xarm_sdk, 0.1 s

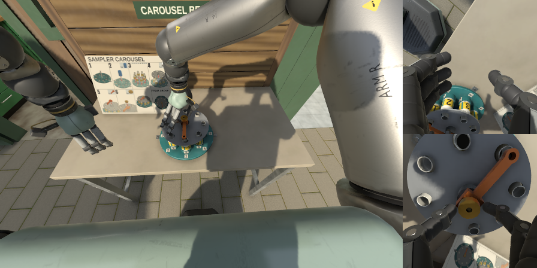R 536 51 151, 0 0 -100, -68 73 0, 35, tips 0 -28 145, 23 100 131, 0 25 147, -23 99 133. L 406 339 193, 0 1 -100, 84 55 0, 52, tips 0 36 145, 23 -34 147, 0 -34 146, -23 -34 146. Base. Camera 127 -2 587, 58 -3 -81, -6 -100 0
right.set_servo_cartesian([536.4, 51.0, 151.4, -179.9, -0.1, -137.0])
right.set_gripper_position(239)
right.move_thumb(0.0, -27.7, 144.6)
right.move_index(23.0, 100.2, 131.3)
right.move_middle(0.0, 25.4, 146.6)
right.move_ring(-23.0, 98.7, 132.6)
left.set_servo_cartesian([406.0, 339.1, 192.6, 179.7, -0.4, 123.2])
left.set_gripper_position(347)
left.move_thumb(0.0, 35.7, 145.1)
left.move_index(23.0, -33.6, 146.6)
left.move_middle(0.0, -33.5, 146.3)
left.move_ring(-23.0, -33.6, 146.4)
base.move(0.0, 0.0, 0.0)

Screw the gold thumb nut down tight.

right.set_servo_cartesian([537.2, 51.0, 151.7, -180.2, 0.3, -111.6])
right.set_gripper_position(241)
right.move_thumb(0.0, -28.0, 144.6)
right.move_index(23.0, 103.7, 127.8)
right.move_middle(0.0, 25.4, 146.5)
right.move_ring(-23.0, 101.7, 129.8)
left.set_servo_cartesian([406.2, 338.9, 192.4, 179.7, -0.4, 123.2])
left.set_gripper_position(351)
left.move_thumb(0.0, 36.7, 145.2)
left.move_index(23.0, -33.7, 146.5)
left.move_middle(0.0, -34.0, 146.7)
base.move(-0.1, 0.0, 0.0)
